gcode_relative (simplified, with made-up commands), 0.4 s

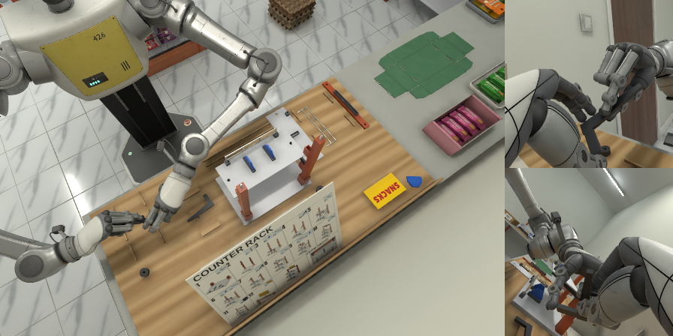R 613 -129 969, 15 74 -66, -7 67 74, 0, tips 17 42 134, 18 58 135, 7 49 68, -11 46 60. L 620 -93 947, 5 -71 -71, -74 44 -50, 54, tips 13 -15 134, 26 -86 136, 7 -85 136, -11 -45 66. Base. Camera 920 67 1701, -33 19 -92, 54 84 -2

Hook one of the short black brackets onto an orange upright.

T2 G91 G1 X-0.1 Y1.7 Z1.5 A0.2 B-0.1 C0.0 S54.4
T2 M100 (thumb) -0.1 -1.1 0.0
T2 M100 (index) -1.0 -0.3 0.0
T2 M100 (middle) -1.0 -0.9 0.0
T2 M100 (ring) 0.0 1.4 3.6
